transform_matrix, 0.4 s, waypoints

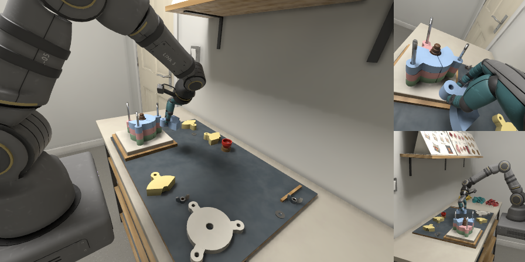R 431 171 150, -29 11 -95, 37 93 -1, 7, tips 13 26 104, 13 54 105, 6 37 55. Base. Camera 169 -379 409, 53 72 -45, 82 -57 5
matrix: -0.879 0.374 -0.294 0.431 0.357 0.927 0.112 0.171 0.315 -0.007 -0.949 0.150; gripper: 0.007; thumb: 0.013 0.026 0.104; index: 0.013 0.054 0.105; middle: 0.006 0.037 0.055
base: 0.000 0.000 0.000

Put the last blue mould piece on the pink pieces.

matrix: -0.672 0.716 -0.190 0.439 0.690 0.698 0.191 0.270 0.269 -0.003 -0.963 0.228; gripper: 0.000; thumb: 0.017 0.055 0.090; index: 0.019 0.024 0.090; middle: 0.006 0.038 0.053
